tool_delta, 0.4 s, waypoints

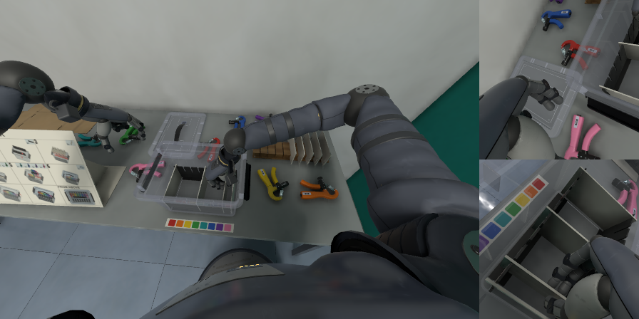R -60 535 270, 25 97 -5, -97 25 0, 8, tips 15 30 124, 21 52 124, 4 52 124, -10 40 66, -21 39 59. L -351 368 337, -12 98 -14, -61 -19 -77, 75, tips 15 -2 124, 24 -92 125, 6 -92 125, -10 -40 66, -21 -39 59. Base. Camera 613, 0 81 59, 100 0 0

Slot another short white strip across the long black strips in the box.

R488454393501500501499t500500500i500500500m500500500r500500500l500500500 L500500500500500500499t500499501i500500501m500500500r500500500l500500500 B500500500
